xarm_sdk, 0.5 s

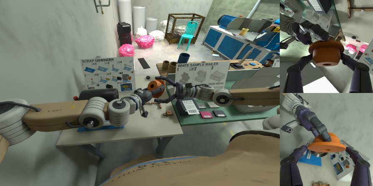R 378 -237 284, 44 90 3, 82 -42 40, 107, tips 0 -62 146, 0 62 147. L 378 -218 297, 50 -82 -28, 61 56 -56, 66, tips 0 42 146, 0 -40 146. Base. Head -21 47. Camera 92 -32 623, 63 -24 -74, -36 -93 0
right.set_servo_cartesian([377.5, -236.6, 284.3, 86.3, -66.7, 157.0])
right.set_gripper_position(723)
right.move_thumb(0.0, -62.3, 145.9)
right.move_index(0.0, 61.5, 146.7)
left.set_servo_cartesian([378.1, -217.8, 297.2, -116.2, 51.1, -169.5])
left.set_gripper_position(445)
left.move_thumb(0.0, 42.4, 145.8)
left.move_index(0.0, -40.1, 146.3)
base.move(0.0, 0.0, 0.0)
head.move(-20.9, 47.2)

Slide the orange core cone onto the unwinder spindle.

right.set_servo_cartesian([377.4, -236.9, 284.1, 86.3, -66.7, 157.0])
right.set_gripper_position(620)
right.move_thumb(0.0, -55.8, 145.9)
right.move_index(0.0, 51.6, 146.6)
left.set_servo_cartesian([377.9, -217.8, 297.5, -116.2, 51.1, -169.5])
left.set_gripper_position(347)
left.move_thumb(0.0, 12.7, 138.9)
left.move_index(0.0, 2.6, 132.3)
head.move(-20.8, 47.2)
